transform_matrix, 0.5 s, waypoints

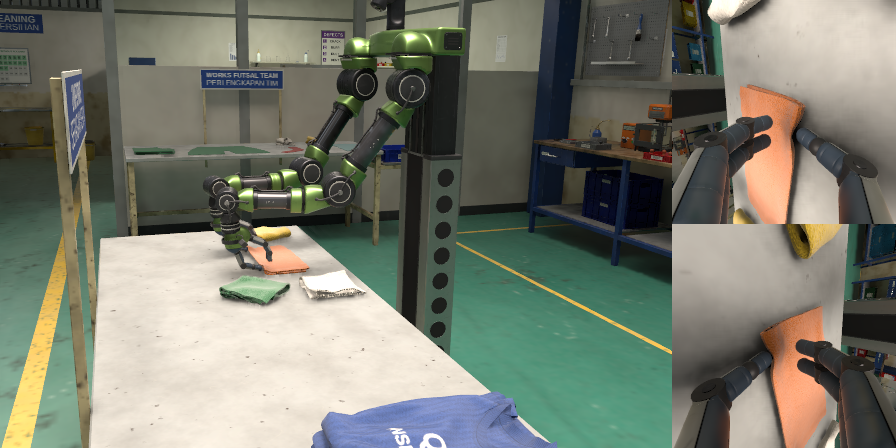R 520 -118 837, -71 0 -71, -71 1 71, 26, tips 0 -22 146, 12 21 147, -12 21 146. L 518 111 837, -71 0 -71, 71 0 -71, 26, tips 0 22 145, 12 -21 147, -12 -21 146. Base. Camera 934 2051 1441, -31 -92 -23, -95 32 1
right matrix: -0.009 -0.706 -0.708 0.520 -1.000 0.014 -0.001 -0.118 0.011 0.708 -0.706 0.837; gripper: 0.026; thumb: 0.000 -0.022 0.146; index: 0.012 0.021 0.147; middle: -0.012 0.021 0.146
left matrix: -0.004 0.706 -0.708 0.518 1.000 0.004 -0.002 0.111 0.001 -0.708 -0.706 0.837; gripper: 0.026; thumb: 0.000 0.022 0.145; index: 0.012 -0.021 0.147; middle: -0.012 -0.021 0.146
base: 0.000 0.000 0.000

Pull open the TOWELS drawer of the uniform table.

right matrix: -0.065 -0.949 -0.307 0.575 -0.998 0.065 0.010 -0.132 0.010 0.307 -0.952 0.916; thumb: 0.000 -0.023 0.146; index: 0.012 0.022 0.147; middle: -0.012 0.022 0.147
left matrix: -0.265 0.896 -0.358 0.573 0.962 0.271 -0.034 0.142 0.066 -0.353 -0.933 0.916; gripper: 0.027; middle: -0.012 -0.022 0.146
